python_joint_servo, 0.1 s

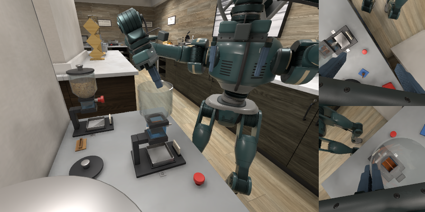R joints 107 61 -89 94 -55 98 -66, 428 -260 309, -15 40 -90, 96 27 -4, 4. L joints 118 7 -84 82 -63 102 -101, 395 -37 376, 0 0 -100, 0 100 0, 110. Torso joints 348. Base. Camera 864 -44 461, -80 -40 -44, -44 90 1
right.servo_j([1.874, 1.061, -1.553, 1.635, -0.964, 1.716, -1.143])
right.gripper.move(0.004)
left.servo_j([2.062, 0.118, -1.468, 1.424, -1.101, 1.785, -1.758])
left.gripper.move(0.110)
torso.move(0.348)
base.move(0.000, 0.000, 0.000)

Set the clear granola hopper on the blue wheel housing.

right.servo_j([1.864, 1.100, -1.547, 1.695, -0.988, 1.669, -1.148])
right.gripper.move(0.000)
